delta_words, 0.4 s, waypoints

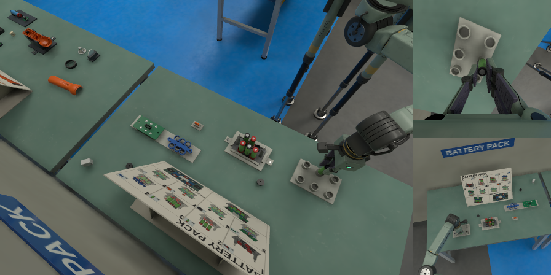R 375 686 226, 0 100 -1, 21 1 98, 16. Base. Camera 757, -2 90 44, 100 3 0

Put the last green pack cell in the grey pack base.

R left 5 up 56 away 2 close 16
